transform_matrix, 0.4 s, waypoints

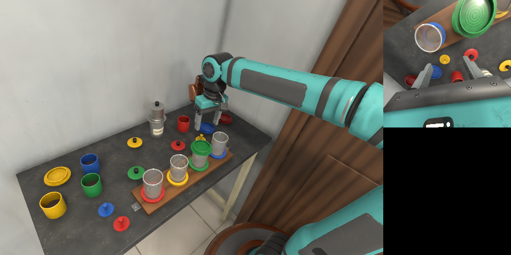R 507 77 126, -1 1 -100, 0 100 1, 74. Camera 32 492 613, 62 -46 -63, -51 -85 12
matrix: -1.000 0.002 -0.005 0.507 0.002 1.000 0.006 0.077 0.005 0.006 -1.000 0.126; gripper: 0.074

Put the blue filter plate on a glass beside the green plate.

matrix: -1.000 0.002 0.000 0.582 0.002 1.000 0.000 0.007 0.000 0.000 -1.000 0.089
